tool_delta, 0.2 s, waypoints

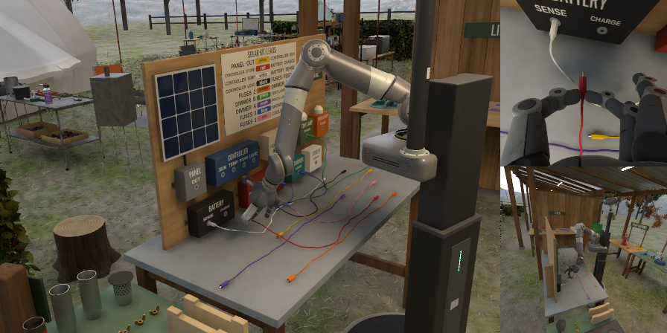R -32 779 1608, -42 87 26, 50 -2 86, 6, tips 0 -17 158, 30 95 176, 0 12 160, -30 95 176. Base. Camera 851, -1 33 94, 100 4 0

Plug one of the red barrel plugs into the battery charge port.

R527521526496500509494t500510494i500498501m500486493r500497501 B500500500
